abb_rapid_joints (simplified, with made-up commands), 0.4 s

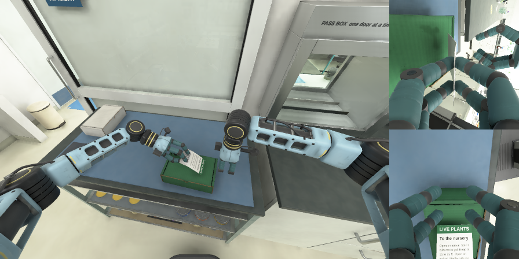R joints 77 41 -86 109 79 -88 -99, 435 -123 1023, 0 0 -100, -97 24 0, 30, tips 19 -23 131, 19 23 131, -19 23 131, -19 -23 131. L joints 55 40 -69 80 127 -65 94, 472 39 1027, -21 -86 -47, -11 -46 88, 0, tips 18 7 130, 19 -5 130, -19 -5 130, -19 6 130. Torso joints 821. Base. Head 0 45. Camera 136 0 1523, 71 0 -71, 0 -100 0
T_ROB_R: MoveAbsJ [76.7,40.8,-86.4,108.8,78.5,-88.1,-98.6], v10, fine, tool0;
T_ROB_R: g_MoveTo 29.9;
T_ROB_R: Set_thumb [18.5,-23.2,131.5];
T_ROB_R: Set_index [18.6,22.8,131.3];
T_ROB_R: Set_middle [-18.6,23.0,131.3];
T_ROB_R: Set_ring [-18.6,-23.3,130.9];
T_ROB_L: MoveAbsJ [54.6,39.6,-69.4,80.2,126.9,-65.3,94.3], v10, fine, tool0;
T_ROB_L: g_MoveTo 0.0;
T_ROB_L: Set_thumb [18.4,6.6,129.9];
T_ROB_L: Set_index [18.6,-4.6,130.1];
T_ROB_L: Set_middle [-18.6,-5.0,130.1];
T_ROB_L: Set_ring [-18.6,6.3,130.4];
Set_torso [820.6];
Set_base [0.0,0.0,0.0];
Set_head [0.0,44.9];

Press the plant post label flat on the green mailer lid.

T_ROB_R: MoveAbsJ [74.7,24.4,-88.0,94.7,75.5,-86.7,-96.0], v200, fine, tool0;
T_ROB_R: g_MoveTo 30.0;
T_ROB_R: Set_index [18.6,23.1,131.4];
T_ROB_R: Set_middle [-18.6,23.4,131.4];
T_ROB_R: Set_ring [-18.6,-23.7,131.0];
T_ROB_L: MoveAbsJ [51.7,38.0,-69.2,75.0,126.7,-66.2,88.9], v80, fine, tool0;
T_ROB_L: Set_thumb [18.4,-3.8,124.9];
T_ROB_L: Set_index [18.6,12.0,121.2];
T_ROB_L: Set_middle [-18.6,9.9,121.9];
T_ROB_L: Set_ring [-18.6,-11.9,120.7];
Set_base [0.0,-0.1,0.0];
Set_head [0.0,44.8];
